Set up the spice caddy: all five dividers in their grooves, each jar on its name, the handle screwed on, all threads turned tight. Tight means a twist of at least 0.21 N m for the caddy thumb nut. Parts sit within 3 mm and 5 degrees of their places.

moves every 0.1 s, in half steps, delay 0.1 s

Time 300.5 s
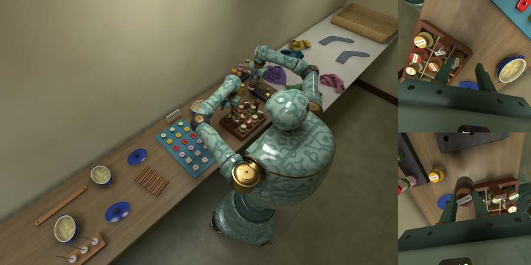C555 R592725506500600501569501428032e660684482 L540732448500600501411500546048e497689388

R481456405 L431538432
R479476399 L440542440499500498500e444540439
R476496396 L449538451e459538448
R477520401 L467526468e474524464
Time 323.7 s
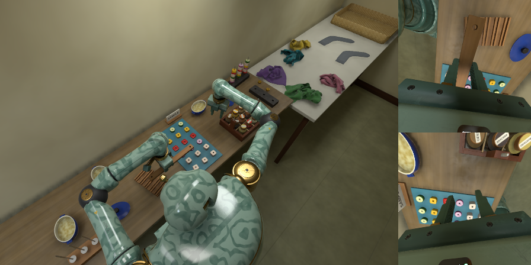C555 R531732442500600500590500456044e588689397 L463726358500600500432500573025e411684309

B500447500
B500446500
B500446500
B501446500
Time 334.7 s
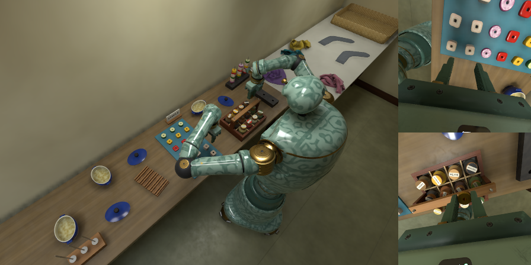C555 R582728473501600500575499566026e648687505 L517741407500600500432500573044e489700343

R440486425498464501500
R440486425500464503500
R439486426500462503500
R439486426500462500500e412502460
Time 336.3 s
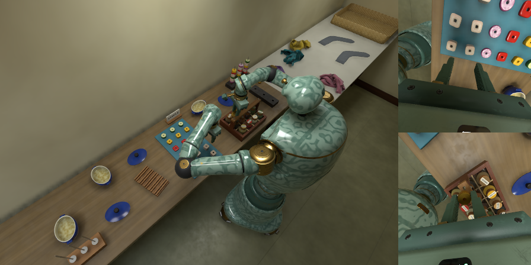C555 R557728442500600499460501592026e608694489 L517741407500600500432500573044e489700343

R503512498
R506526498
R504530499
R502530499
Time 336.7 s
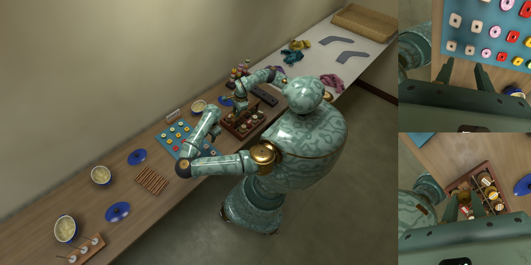C555 R557732441500600499460501592026e608697489 L517741407500600500432500573044e489700343

R502524499
R502518499
R500516500
R500514500
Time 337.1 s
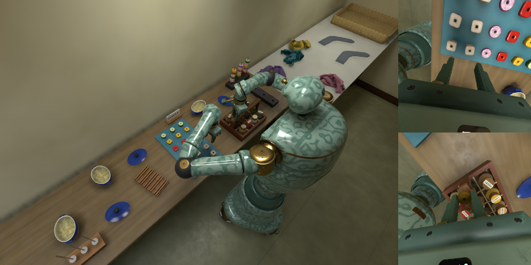C555 R557737441500600499460500592026e609703489 L517741407500600500432500573044e489700343

R502508499
hold
hold
R502498499500512500500
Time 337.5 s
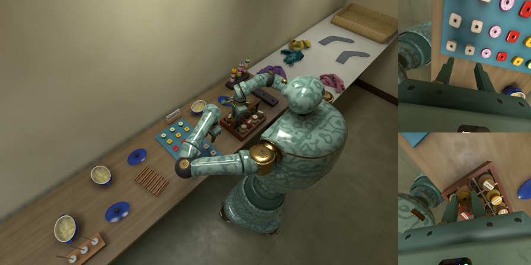C555 R557739441500600500460500592026e609704489 L517741407500600500432500573044e489700343

R502498499500532500500
R502498499500564500500
R502498499500592500500
R502498499499606498500e503460508
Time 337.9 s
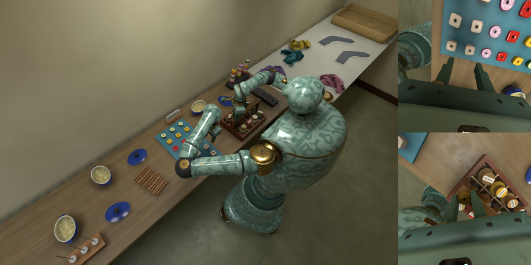C555 R557739441500600500495500600026e609700490 L517741407500600500432500573044e489700343

R502498499499608498500
R502498499499608498500
R502498499499608498500
R502498499499610498500e501458502
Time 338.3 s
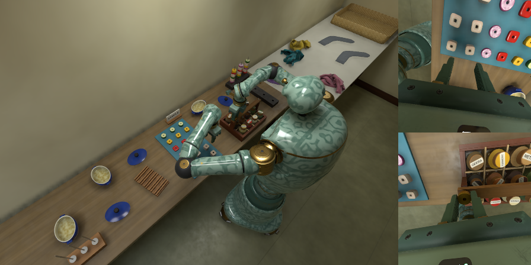C555 R557739441500600500570500572026e610691491 L517741407500600500432500573044e489700343

R502498499499602498500
R502498499499562498500
R503498500500520500500
hold
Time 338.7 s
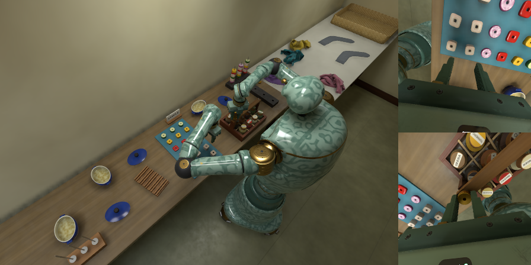C555 R557739441500600499598500520026e610683491 L517741407500600500432500573044e489700343

hold
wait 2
R503498500500500500518
hold
hold
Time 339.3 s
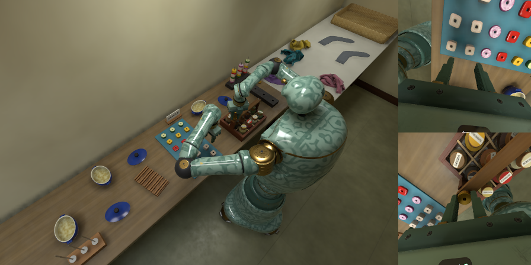C555 R557739441500600499598500519040e611683491 L517741407500600500432500573044e489700343

hold
R499490498
R500474497
R507468505
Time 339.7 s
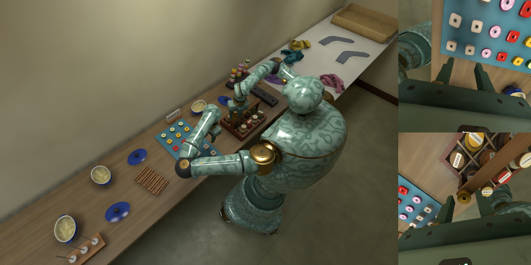C555 R557736441500600499598500520044e611681491 L517741407500600500432500573044e489700343

R513474520500498500500
R526482546 L509496508500494500500
R543492573500496500500 L526490523500484500500
R554498590 L543484538500476500500
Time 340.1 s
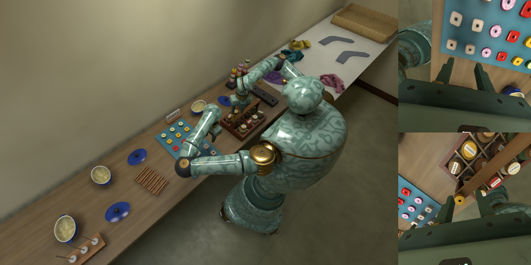C555 R563732451500600499598500522044e620679497 L520741410500600500428500569044e488699346

R557502595499496498500 L553478545500470500500
R556504593500496497500 L556476548500468500500
R556504593502496499500 L554478549500468500500
R556504593502496499500e586524519 L556478548500468500500
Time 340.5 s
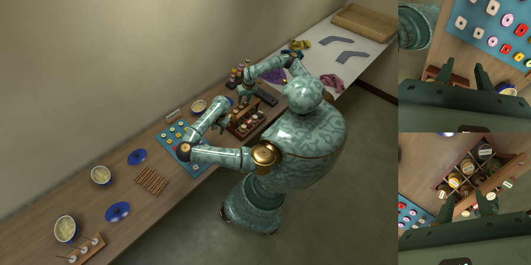C555 R573733469500600499597500524044e635682503 L530736419500600500415500553044e489694358

R556504593502496499500 L556478548501468502500
R555506595502496499500 L556478548501468502500e524474573
R553508593 L554478549502468499500
R553510593503496500500 L554478549502468499500
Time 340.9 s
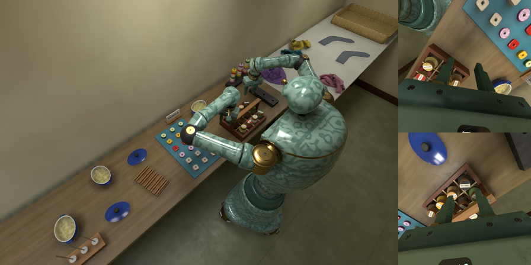C555 R586734490501600499596500527044e654687506 L542732430500600500405500530044e493687375

R555512592503496500500 L556478548500468500500
R555514592500496500500 L550480544500470500500
R555512592500496500500 L541482536502474499500
R553512593502496499500 L527488524502476499500
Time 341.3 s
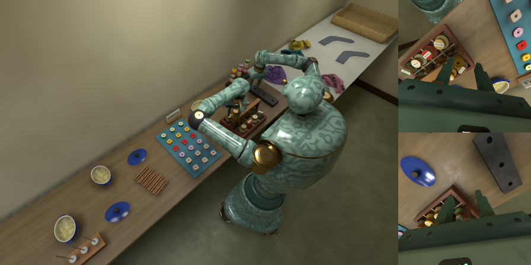C555 R598737511500600499595500530044e668691505 L554727440500600500400500507044e502679389

R552512591502496499500 L512494508500474500500
R554514590503496500500 L503498500500454500500e502488499
R555512592503496500500 L499500498501424502500
R553512593 L499500498501406502500
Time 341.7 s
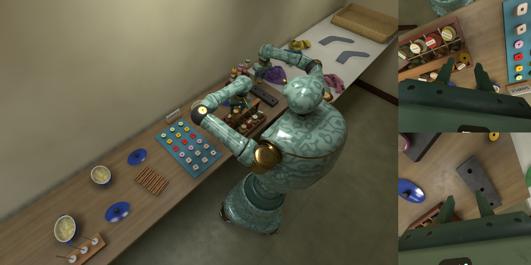C555 R611740535501600499594500533044e676694503 L556726443500600500406500467044e505672392

R553514593500496500500 L499500498500400500500
R552516591 L499500498500398500500
R549520591503496500500 L499498498500398500500e512458493
R538530574 L500498497500422500500
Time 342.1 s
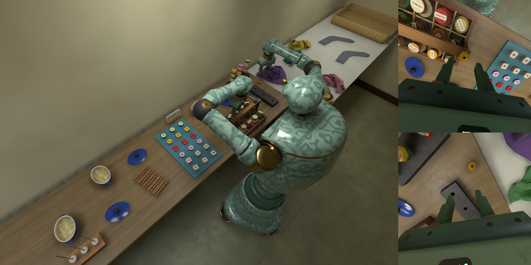C555 R623744555500600499593500536044e673696504 L556726443500600500455500410044e508662390

R524548543 L500498497500462500500
R508546517
R499522506 L500500500
hold
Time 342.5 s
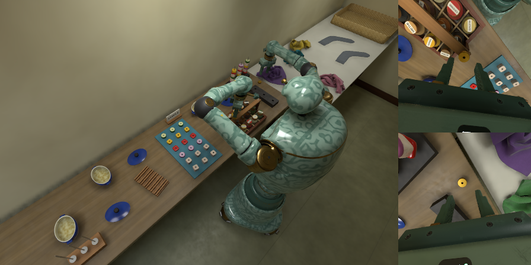C555 R627753561500600499593500536044e671699504 L556726442500600500471500404044e508660390

hold
hold
hold
R498528497 L502522499
